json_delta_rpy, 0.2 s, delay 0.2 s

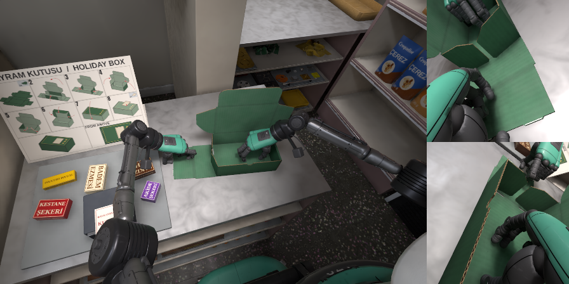R 496 -93 17, 1 0 -100, 25 97 0, 47, tips 15 16 125, 24 77 126, 6 78 126, -10 40 66, -21 39 60. L 561 167 -1, 0 -8 -100, 4 100 -8, 31, tips 16 -15 107, 16 -78 108, 6 -44 74, -10 -40 66, -21 -39 60. Base. Camera 148 205 696, 54 -21 -81, -29 -95 5

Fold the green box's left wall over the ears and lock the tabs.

{"right": {"grip": 0.46, "thumb": {"thumb_x": -0.1, "thumb_y": 0.7, "thumb_z": -1.1}, "index": {"index_x": -0.1, "index_y": 1.4, "index_z": 0.2}}, "left": {"position": {"x": 0.3, "y": -1.3, "z": 7.6}}}
